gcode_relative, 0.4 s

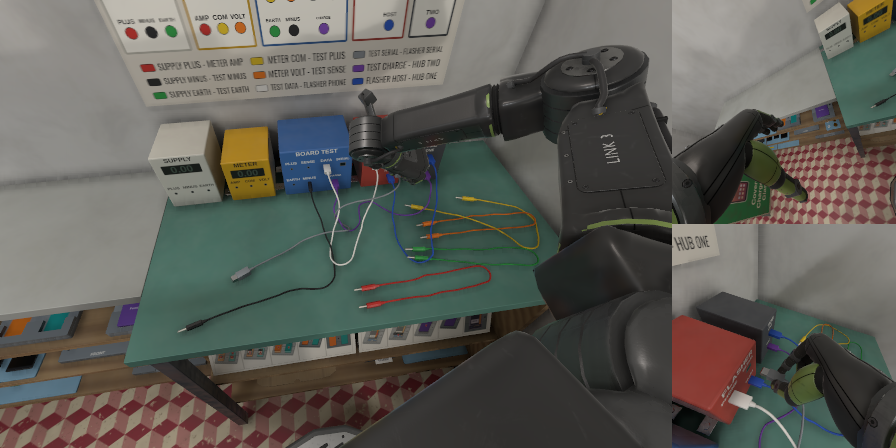R 514 -447 94, 39 -18 -90, -36 -93 3, 4, tips 18 32 124, 16 56 125, 6 45 63, -10 43 56, -22 42 51. L 333 326 258, 0 0 -100, -100 0 0, 96, tips 15 12 123, 21 -106 124, 4 -106 125, -13 -107 122, -28 -104 102. Base. Head -29 50. Camera 90 -38 574, 57 -32 -76, -49 -87 0

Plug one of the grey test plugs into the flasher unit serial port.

T1 G91 G1 X2.3 Y-0.9 Z-2.3 A0.0 B0.0 C0.0 S0.0
T1 M100 (thumb) -3.0 -16.9 11.0
T1 M100 (index) -4.0 14.9 12.0
T1 M100 (middle) 0.0 1.0 -0.9
T1 M100 (little) -0.6 1.8 -1.3
T2 G91 G1 X-0.1 Y0.7 Z-0.2
